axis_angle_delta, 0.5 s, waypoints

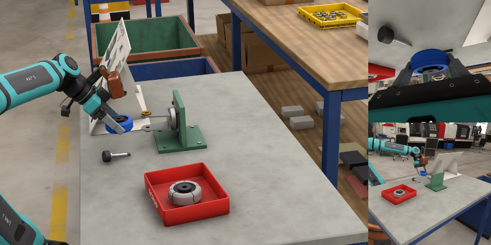R 334 178 79, 63 -9 -77, 14 99 0, 79. Camera 103 -1444 763, 23 89 -39, 96 -28 -6

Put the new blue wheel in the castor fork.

position: 3.2 0.4 -0.4; rotation: 0.34 0.06 0.94 0.8; gripper: 6.9
